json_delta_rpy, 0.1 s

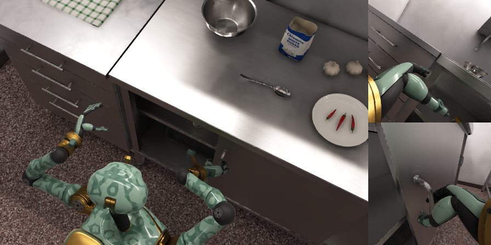R 448 -158 629, 70 15 -70, 22 -98 1, 38, tips 13 15 105, 18 65 105, 3 65 105. L 329 256 814, 74 -67 -10, -67 -73 -8, 81, tips 13 10 103, 18 -89 104, 3 -89 105. Camera -155 -306 2114, 41 20 -89, 48 -88 2

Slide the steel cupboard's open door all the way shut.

{"right": {"position": {"x": -0.3, "y": 9.8, "z": 0.3}, "rotation": {"roll": 0.1, "pitch": -0.2, "yaw": 1.6}, "grip": 0.49}, "left": {"position": {"x": 0.4, "y": -0.8, "z": 0.1}}}
